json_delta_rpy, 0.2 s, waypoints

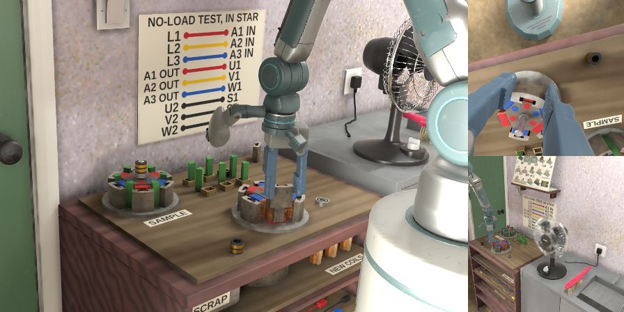R 437 -72 107, 1 0 -100, 64 77 1, 47. Camera -204 929 604, 56 -75 -34, -79 -61 6

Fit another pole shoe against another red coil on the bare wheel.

{"arm": {"position": {"x": 2.2, "y": -1.7, "z": -29.3}, "rotation": {"roll": -0.1, "pitch": 0.0, "yaw": 0.0}, "grip": 0.41}}
